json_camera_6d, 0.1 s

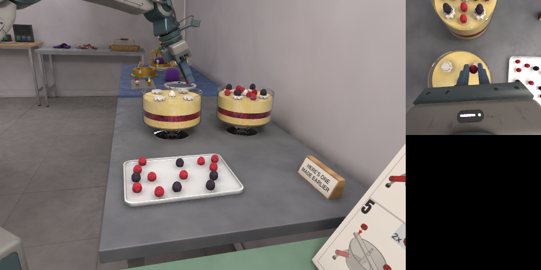R -45 -179 892, 37 80 48, 37 35 -86, 20. Base. Camera 360, 4 -93 -37
{"arm": {"position": [-0.045, -0.179, 0.892], "rotation": [0.855, -0.492, 0.166, 0.368, 0.349, -0.862], "gripper": 0.020}, "base": [0.000, 0.000, 0.000]}

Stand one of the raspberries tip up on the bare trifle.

{"arm": {"position": [-0.035, -0.185, 0.931], "rotation": [0.857, -0.493, 0.150, 0.356, 0.355, -0.864], "gripper": 0.019}, "base": [0.000, 0.000, 0.000]}
